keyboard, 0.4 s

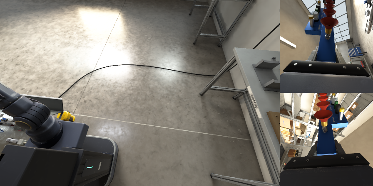R -939 527 171, -53 -27 -80, 52 -85 -6, 50. L -992 525 -259, -32 -25 91, -51 86 6, 50. Base. Camera 735, 0 87 50, 100 0 0

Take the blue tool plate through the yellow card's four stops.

R> d11 r11 s11 i2 j16 x10 L> d11 r11 s11 i2 j16 x10
